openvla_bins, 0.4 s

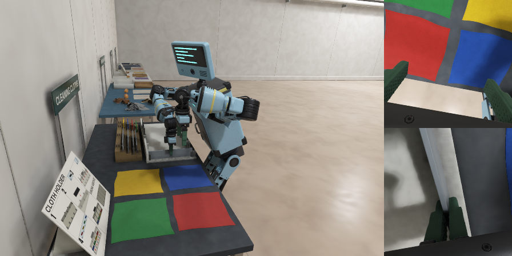R -142 165 1585, -3 94 34, 25 34 -91, 5. L -50 48 1126, -4 94 34, -24 -34 91, 110. Base. Camera 743, 4 -94 -34

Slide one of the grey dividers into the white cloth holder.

128 131 129 128 128 128 1 128 128 128 128 128 128 255 128 128 128
